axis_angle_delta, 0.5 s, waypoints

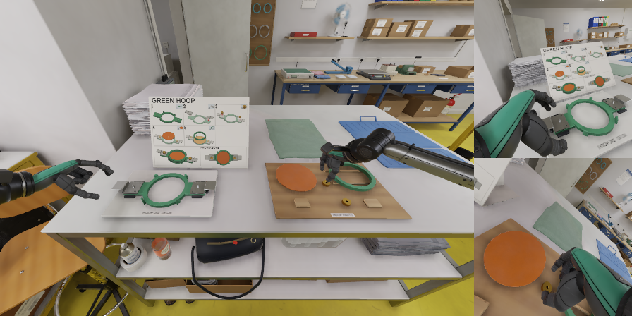R 534 -324 75, 0 0 -100, 100 -1 0, 27, tips 15 18 124, 15 76 125, 6 43 75, -10 40 66, -21 40 59. L 439 410 122, 21 -56 -80, -97 0 -26, 66, tips 15 -6 124, 24 -87 125, 6 -87 126, -10 -41 66, -21 -39 60. Base. Head 0 38. Camera 88 0 496, 78 0 -62, 0 -100 0

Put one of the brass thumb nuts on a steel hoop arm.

right position: 0.1 -2.0 -0.9; rotation: -0.50 -0.68 -0.54 0.1; gripper: 2.7; thumb: 0.0 0.0 0.0; middle: 0.0 0.0 0.0; ring: 0.0 0.0 0.0; little: -0.1 0.0 -0.1
left position: -0.3 0.1 0.0; rotation: -0.95 -0.25 0.16 1.0; gripper: 6.6; thumb: 0.0 0.0 0.0; index: 0.0 -0.1 0.0; middle: 0.0 0.0 0.0; ring: 0.0 0.0 -0.1; little: 0.0 0.0 0.0
